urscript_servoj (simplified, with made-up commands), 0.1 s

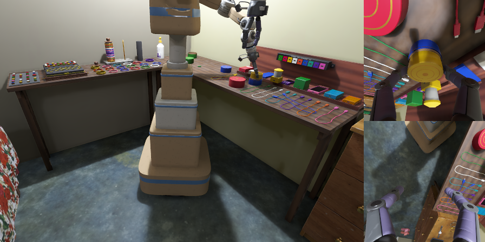R joints 122 56 -111 129 -83 17 111, 308 -340 1032, 0 0 -100, 64 77 0, 89, tips 0 -53 146, 0 53 146. L joints 72 -1 -106 55 -49 -21 41, 509 59 797, 38 -9 -92, 22 98 -1, 67, tips 0 44 146, 0 -40 146. Torso joints 549. Base. Camera 37 -1197 1142, 0 87 -49, 100 1 3
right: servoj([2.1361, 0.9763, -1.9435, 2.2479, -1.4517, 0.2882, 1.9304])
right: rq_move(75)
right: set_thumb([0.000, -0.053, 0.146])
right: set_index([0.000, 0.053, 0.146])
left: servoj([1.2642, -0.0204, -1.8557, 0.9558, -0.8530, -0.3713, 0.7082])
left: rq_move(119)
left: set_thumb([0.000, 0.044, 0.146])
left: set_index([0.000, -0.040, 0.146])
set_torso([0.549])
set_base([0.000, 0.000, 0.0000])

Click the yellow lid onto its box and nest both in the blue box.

right: rq_move(74)
left: servoj([1.2628, -0.0215, -1.8563, 0.9545, -0.8514, -0.3721, 0.7075])
left: rq_move(149)
left: set_thumb([0.000, 0.031, 0.145])
left: set_index([0.000, -0.022, 0.143])
set_base([0.000, 0.000, 0.0004])
